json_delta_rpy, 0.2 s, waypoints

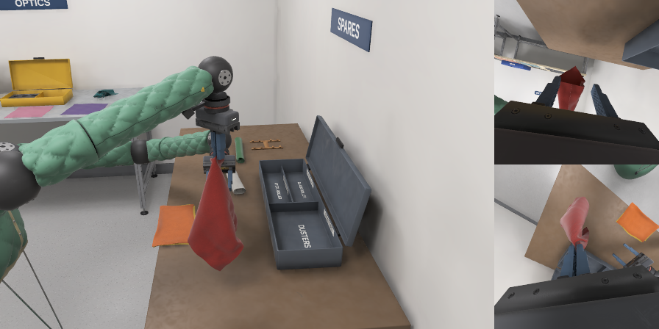R 896 -217 1242, 0 0 -100, -74 68 0, 3. L 884 33 1014, -2 -88 -47, 100 -2 0, 59. Base. Camera 928 -1254 1686, 4 91 -42, 100 -5 -2

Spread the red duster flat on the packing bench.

{"right": {"position": {"x": -1.8, "y": 0.1, "z": 0.3}, "rotation": {"roll": 0.0, "pitch": 0.0, "yaw": -9.0}, "grip": 0.05}, "left": {"position": {"x": 3.5, "y": -6.9, "z": -0.1}, "rotation": {"roll": -0.7, "pitch": 0.1, "yaw": 0.1}}}
